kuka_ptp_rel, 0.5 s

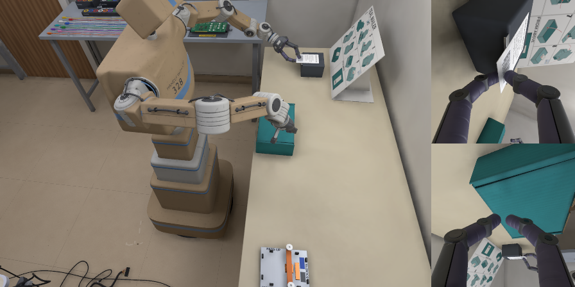R joints 108 19 -123 79 -33 21 4, 525 -88 934, 19 47 -87, -93 37 0, 5, tips 0 -11 146, 0 11 147. L joints 67 58 -117 50 32 32 -69, 579 473 878, 80 -47 -37, 42 0 91, 2, tips 0 9 146, 0 -10 147. Torso joints 485. Base. Camera 457 -879 1822, -17 60 -78, 98 17 -9

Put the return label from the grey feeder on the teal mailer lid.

R: GRIP(5.6)
L: PTP_REL {A1 2.89, A2 1.49, A3 -1.50, A4 2.78, A5 -1.45, A6 -0.58, A7 -0.60}
L: GRIP(0.0)
L: SET_thumb({thumb_x 0.0, thumb_y -11.1, thumb_z -5.9})
L: SET_index({index_x 0.0, index_y 15.9, index_z -8.7})
